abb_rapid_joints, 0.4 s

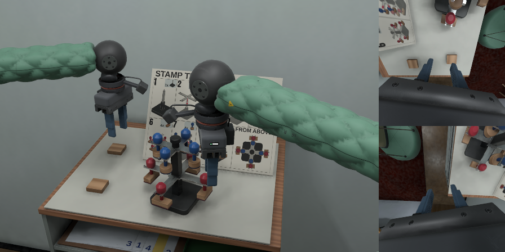R joints 95 48 -81 124 -81 98 -38, 618 -150 230, 0 0 -100, 91 42 0, 43. L joints 99 44 -94 103 97 -91 -37, 784 186 190, 0 0 -100, -100 9 0, 43. Torso joints 591. Camera -49 -376 726, 81 34 -48, 37 -93 -1
T_ROB_R: MoveAbsJ [95.1,48.1,-81.4,123.6,-80.7,98.4,-38.4], vmax, fine, tool0;
T_ROB_R: g_MoveTo 43.1;
T_ROB_L: MoveAbsJ [99.5,44.0,-93.9,102.6,96.6,-90.7,-36.8], vmax, fine, tool0;
T_ROB_L: g_MoveTo 43.1;
Set_torso [590.9];

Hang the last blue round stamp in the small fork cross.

Stop;
